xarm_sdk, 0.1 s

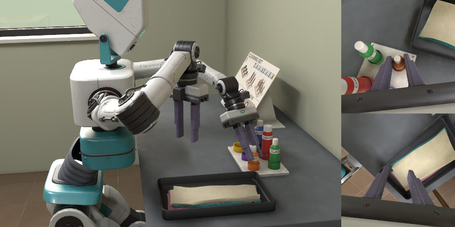R 292 -288 182, 0 0 -100, 64 -77 0, 48. L 534 -211 62, 24 -52 -82, -91 -42 0, 29. Base. Camera 105 -1472 654, 11 94 -32, 99 -12 -2
right.set_servo_cartesian([292.0, -288.0, 181.7, 180.0, -0.1, 40.0])
right.set_gripper_position(316)
left.set_servo_cartesian([533.9, -211.2, 62.1, -179.8, -35.0, -65.4])
left.set_gripper_position(192)
base.move(0.0, 0.0, 0.0)

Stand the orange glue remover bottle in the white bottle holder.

left.set_servo_cartesian([533.9, -211.2, 58.9, -179.7, -35.0, -65.4])
left.set_gripper_position(167)
base.move(-0.2, -0.1, 0.0)
